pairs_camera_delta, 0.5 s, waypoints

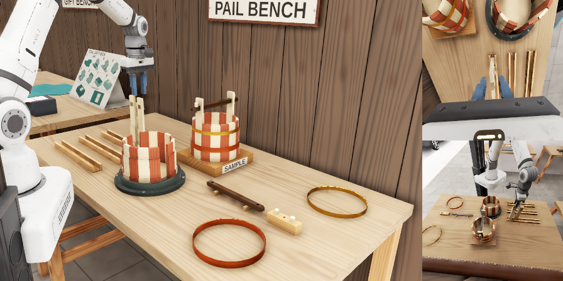R -259 -177 1337, -1 94 34, -73 23 -64, 28. Base. Camera 547, 1 -94 -35

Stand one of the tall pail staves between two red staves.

position x=+1 y=+38 z=+16 rotation rx=+0.0 ry=-0.3 rz=-0.1 | base forward=+0 left=+0 turn_left=+0.0
